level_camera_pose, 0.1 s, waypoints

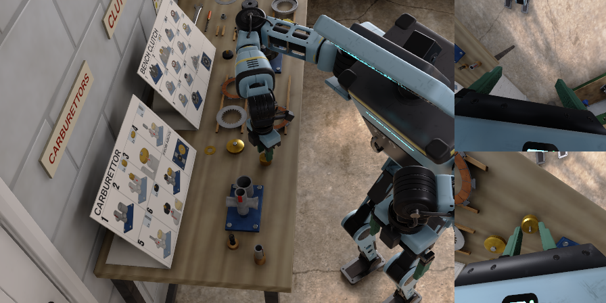R -18 1239 987, 0 100 0, 54 0 -84, 34. L 237 952 484, 0 100 0, 54 0 -84, 110. Base. Camera 1286, -9 77 63, 99 11 0
R495810497500600500554500416034 L559738371500600500554500416110 B500500500

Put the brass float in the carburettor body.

R495811497500600500554500416034
